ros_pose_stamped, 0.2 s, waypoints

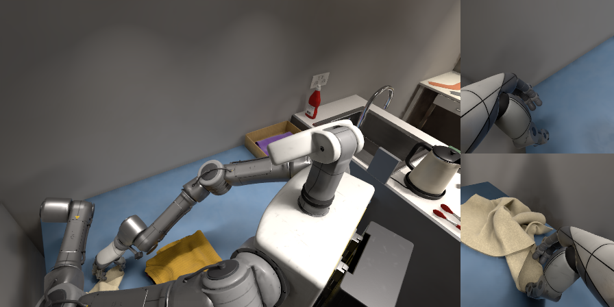R 597 291 25, 2 3 -100, 41 91 4, 45, tips 14 20 134, 25 81 135, 6 81 135, -11 82 132. L 796 288 164, 0 0 -100, -96 27 0, 45, tips 14 -20 134, 25 -81 136, 7 -81 135, -12 -82 132. Base. Camera -17 428 1081, 44 -61 -66, -78 -62 5
right_pose: {position: {x: 0.5973, y: 0.2915, z: 0.0250}, orientation: {x: 0.211, y: 0.977, z: 0.018, w: 0.005}}
right_gripper: {position: 0.0446}
right_thumb: {thumb_x: 0.0136, thumb_y: 0.0204, thumb_z: 0.1342}
right_index: {index_x: 0.0253, index_y: 0.0813, index_z: 0.1355}
right_middle: {middle_x: 0.0063, middle_y: 0.0810, middle_z: 0.1355}
right_ring: {ring_x: -0.0113, ring_y: 0.0819, ring_z: 0.1316}
left_pose: {position: {x: 0.7963, y: 0.2882, z: 0.1644}, orientation: {x: 0.606, y: -0.796, z: 0.000, w: 0.001}}
left_gripper: {position: 0.0451}
left_thumb: {thumb_x: 0.0135, thumb_y: -0.0200, thumb_z: 0.1342}
left_index: {index_x: 0.0249, index_y: -0.0814, index_z: 0.1356}
left_middle: {middle_x: 0.0069, middle_y: -0.0812, middle_z: 0.1353}
left_ring: {ring_x: -0.0116, ring_y: -0.0821, ring_z: 0.1315}
base: {forward: 0.0000, left: 0.0000, turn_left: 0.000}

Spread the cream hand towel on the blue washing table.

right_pose: {position: {x: 0.5976, y: 0.2935, z: 0.0192}, orientation: {x: 0.210, y: 0.977, z: 0.023, w: 0.004}}
right_gripper: {position: 0.0451}
right_thumb: {thumb_x: 0.0137, thumb_y: 0.0202, thumb_z: 0.1342}
right_index: {index_x: 0.0253, index_y: 0.0815, index_z: 0.1355}
right_middle: {middle_x: 0.0063, middle_y: 0.0820, middle_z: 0.1355}
right_ring: {ring_x: -0.0113, ring_y: 0.0816, ring_z: 0.1316}
left_pose: {position: {x: 0.7963, y: 0.2883, z: 0.1642}, orientation: {x: 0.606, y: -0.796, z: 0.000, w: 0.001}}
left_gripper: {position: 0.0452}
left_thumb: {thumb_x: 0.0140, thumb_y: -0.0206, thumb_z: 0.1343}
left_index: {index_x: 0.0248, index_y: -0.0809, index_z: 0.1356}
left_middle: {middle_x: 0.0069, middle_y: -0.0812, middle_z: 0.1352}
left_ring: {ring_x: -0.0116, ring_y: -0.0818, ring_z: 0.1315}
